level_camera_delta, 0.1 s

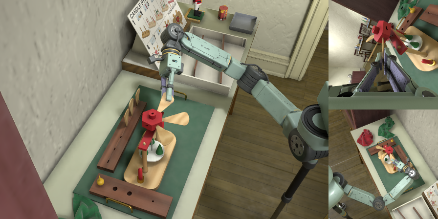R 36 879 840, -5 39 -92, -35 86 38, 2. Base. Camera 1910, 2 75 66, 100 -3 0

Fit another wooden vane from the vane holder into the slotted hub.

R506499509501500500498 B500500500
